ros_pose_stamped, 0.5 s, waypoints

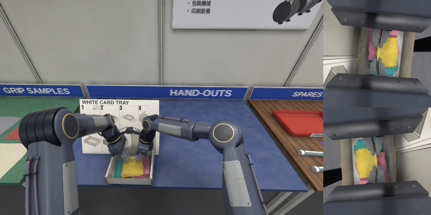R 511 120 847, -17 34 -92, 98 1 -18, 3. L 510 176 847, -17 -35 -92, -98 0 19, 4. Base. Camera 61 1 1512, 79 0 -61, 0 -100 0
right_pose: {position: {x: 0.5109, y: 0.1197, z: 0.8470}, orientation: {x: -0.703, y: -0.684, z: -0.059, w: 0.186}}
right_gripper: {position: 0.0034}
left_pose: {position: {x: 0.5104, y: 0.1761, z: 0.8471}, orientation: {x: 0.706, y: -0.680, z: 0.059, w: 0.188}}
left_gripper: {position: 0.0041}
base: {forward: 0.0000, left: 0.0000, turn_left: 0.000}

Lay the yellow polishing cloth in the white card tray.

right_pose: {position: {x: 0.5141, y: 0.1190, z: 0.8451}, orientation: {x: -0.702, y: -0.685, z: -0.063, w: 0.181}}
right_gripper: {position: 0.0000}
left_pose: {position: {x: 0.5131, y: 0.1766, z: 0.8454}, orientation: {x: 0.706, y: -0.681, z: 0.062, w: 0.185}}
left_gripper: {position: 0.0063}
